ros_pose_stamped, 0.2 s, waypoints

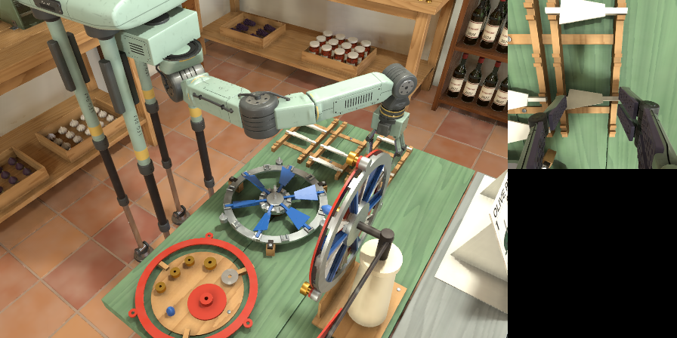R 812 174 74, 1 0 -100, 100 -4 1, 72. Base. Camera 1052 -776 907, -44 58 -69, 82 56 -5
pose: {position: {x: 0.8117, y: 0.1735, z: 0.0745}, orientation: {x: 0.722, y: 0.691, z: 0.002, w: 0.002}}
gripper: {position: 0.0722}
base: {forward: 0.0000, left: 0.0000, turn_left: 0.000}

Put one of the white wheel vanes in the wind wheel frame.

pose: {position: {x: 0.8118, y: 0.1725, z: 0.0745}, orientation: {x: 0.722, y: 0.691, z: 0.002, w: 0.002}}
